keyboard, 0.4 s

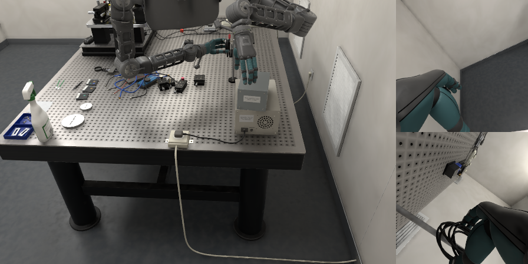R 132 739 1707, 99 1 -11, 11 1 99, 66, tips 14 8 124, 21 88 126, 4 88 125, -12 84 121. L 138 572 1086, 0 100 0, -21 0 98, 96, tips 15 12 123, 21 -106 124, 4 -106 125, -13 -107 122. Base. Camera 941, -2 61 79, 100 4 0

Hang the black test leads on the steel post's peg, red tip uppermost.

R> z7 thumb 0 -33 4 index 0 21 1 middle 0 14 1 ring -1 8 0
